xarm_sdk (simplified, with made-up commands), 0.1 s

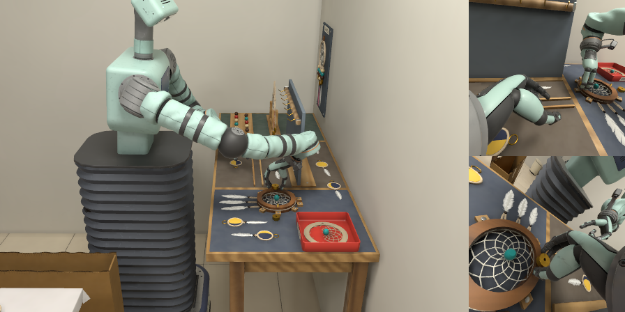R 485 -128 36, 0 0 -100, -89 45 0, 30, tips 13 18 105, 20 61 105, 5 61 105. L 367 15 79, 19 -72 -67, -97 -25 0, 20, tips 13 -17 105, 13 -62 105, 5 -36 62. Base. Camera 345 -1509 798, 0 91 -42, 100 0 0
right.set_servo_cartesian([485.0, -128.0, 35.6, -180.0, 0.2, -116.7])
right.set_gripper_position(315)
right.move_thumb(13.0, 18.2, 104.5)
right.move_index(20.4, 60.6, 105.4)
right.move_middle(5.3, 60.7, 105.3)
left.set_servo_cartesian([366.7, 15.5, 78.6, -180.0, -47.9, -75.6])
left.set_gripper_position(208)
left.move_thumb(12.6, -16.9, 104.7)
left.move_index(12.9, -62.0, 105.2)
left.move_middle(5.2, -36.4, 61.9)
base.move(0.0, 0.0, 0.0)

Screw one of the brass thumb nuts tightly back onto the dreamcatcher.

right.set_servo_cartesian([484.7, -127.5, 36.4, -179.8, -0.1, -115.1])
right.move_thumb(12.9, 17.5, 104.5)
right.move_index(20.4, 60.3, 105.3)
right.move_middle(5.3, 61.4, 105.1)
left.set_servo_cartesian([366.5, 15.5, 78.7, -180.0, -47.9, -75.7])
left.set_gripper_position(210)
left.move_thumb(12.7, -16.7, 104.7)
left.move_index(12.5, -62.2, 105.1)
base.move(0.1, -0.1, 0.0)
